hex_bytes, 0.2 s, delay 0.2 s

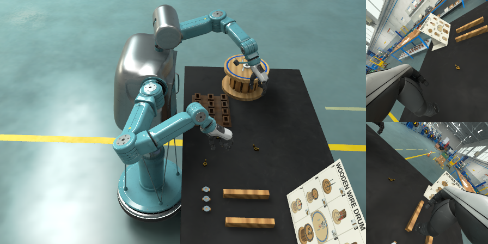R 178 1053 945, 0 100 0, 100 0 -7, 26, tips 15 18 124, 15 75 125, 6 43 74. L 400 1088 1367, 0 100 0, -70 0 71, 33, tips 15 -14 124, 15 -80 125, 6 -43 74. Base. Camera 2157, 2 69 72, 100 -2 0

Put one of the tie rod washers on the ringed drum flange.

800800800800800800BC9800800800800800800800800800800800800800800800A7C80080080080080080080080080073C564688
